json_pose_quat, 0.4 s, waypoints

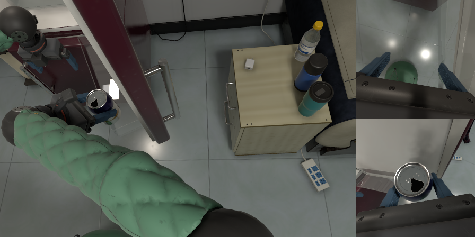R 576 -257 950, 51 -54 -67, -73 -68 0, 65. L 757 -63 868, 0 0 -100, 0 -100 0, 110. Camera 259 -516 1624, 36 8 -93, -3 -99 -10
{"right": {"position": [0.576, -0.257, 0.950], "rotation": [0.162, 0.837, -0.364, 0.374], "gripper": 0.065}, "left": {"position": [0.757, -0.063, 0.868], "rotation": [0.001, -1.000, 0.000, 0.001], "gripper": 0.110}}

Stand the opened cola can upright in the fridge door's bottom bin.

{"right": {"position": [0.628, -0.248, 0.911], "rotation": [0.139, 0.858, -0.316, 0.381], "gripper": 0.061}, "left": {"position": [0.757, -0.064, 0.868]}}
